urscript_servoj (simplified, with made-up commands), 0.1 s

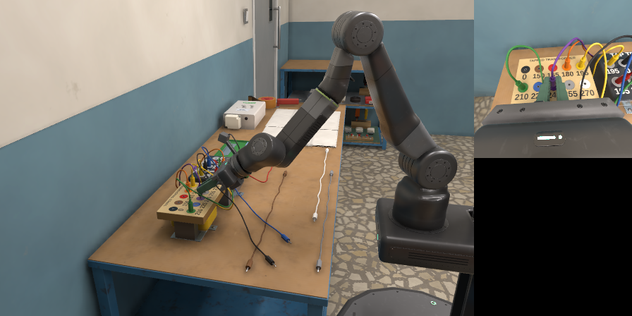R joints -21 40 101 -126 22 139, 665 199 130, 81 -1 -58, 0 -100 2, 11. Torso joints 322. Base. Camera 294 1139 628, 25 -89 -38, -96 -26 -3
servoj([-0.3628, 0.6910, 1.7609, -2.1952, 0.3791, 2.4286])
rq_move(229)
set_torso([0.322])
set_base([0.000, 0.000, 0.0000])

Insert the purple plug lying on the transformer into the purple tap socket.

servoj([-0.3537, 0.7101, 1.7640, -2.2480, 0.3799, 2.4796])
rq_move(255)
set_base([0.000, 0.000, 0.0001])
